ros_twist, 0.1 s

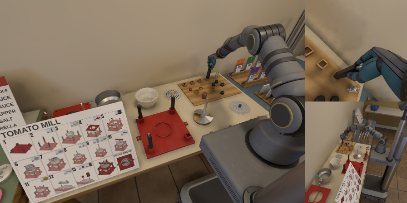R 655 -187 894, 0 0 -100, 100 0 0, 5, tips 13 25 105, 14 48 106, 5 37 57. Base. Camera -64 422 1409, 71 -18 -68, -31 -95 -6

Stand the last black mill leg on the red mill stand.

twist: {linear: {x: -0.009, y: 0.000, z: 0.135}, angular: {x: 0.00, y: 0.00, z: 0.00}}
gripper: {position: 0.000}
thumb: {thumb_x: 0.000, thumb_y: 0.000, thumb_z: 0.000}
index: {index_x: 0.000, index_y: 0.000, index_z: 0.000}
middle: {middle_x: 0.000, middle_y: 0.000, middle_z: 0.000}
cmd_vel: {linear: {x: 0.000, y: 0.000}, angular: {z: 0.00}}
